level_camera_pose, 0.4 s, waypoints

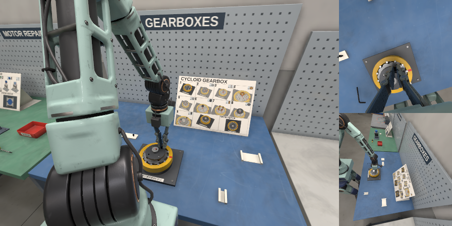R -47 484 503, 0 100 0, 94 0 -34, 9. Base. Camera 584, -2 54 84, 100 3 0
R488621376500600500594500466009 B500500500

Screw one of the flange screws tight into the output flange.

R489621374500600500531500405000
